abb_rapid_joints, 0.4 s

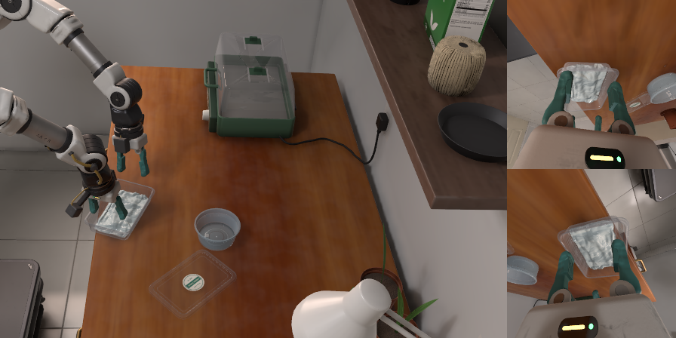R joints 33 39 38 107 -26 35 -52, 494 -157 74, 14 15 -98, -93 35 -8, 57. L joints 1 49 27 83 -11 43 -95, 541 -14 78, 8 -24 -97, 87 -45 19, 52. Torso joints 571. Camera 642 -1236 1141, 12 75 -65, 99 -8 9
T_ROB_R: MoveAbsJ [32.7,39.3,38.4,106.6,-25.5,35.4,-52.3], vmax, fine, tool0;
T_ROB_R: g_MoveTo 56.6;
T_ROB_L: MoveAbsJ [0.9,49.0,26.6,82.7,-11.4,43.0,-94.7], vmax, fine, tool0;
T_ROB_L: g_MoveTo 51.8;
Set_torso [570.7];

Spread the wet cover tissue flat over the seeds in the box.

T_ROB_R: MoveAbsJ [31.9,51.5,39.8,100.7,-23.5,32.1,-55.8], vmax, fine, tool0;
T_ROB_R: g_MoveTo 56.8;
T_ROB_L: MoveAbsJ [-5.7,59.3,26.2,68.9,-7.5,54.3,-86.2], vmax, fine, tool0;
T_ROB_L: g_MoveTo 56.8;
Set_torso [571.6];
